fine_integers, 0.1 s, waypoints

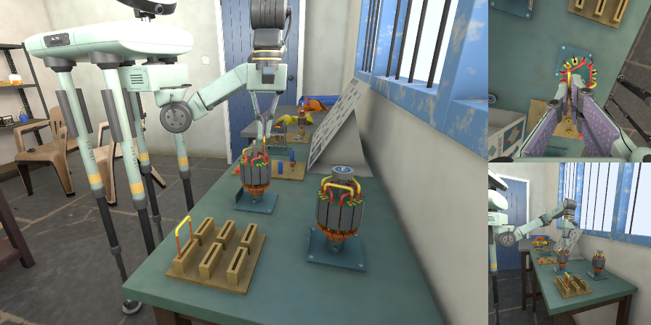R 628 -183 196, -5 -4 -100, -92 -38 6, 3. Base. Camera 822 -716 341, -40 84 -37, 91 41 -5
62781,-18319,19553,25601,-17214,-324,293,0,0,0

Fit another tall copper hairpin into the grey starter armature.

62781,-18319,17253,25313,-17159,-888,0,-7,5,1
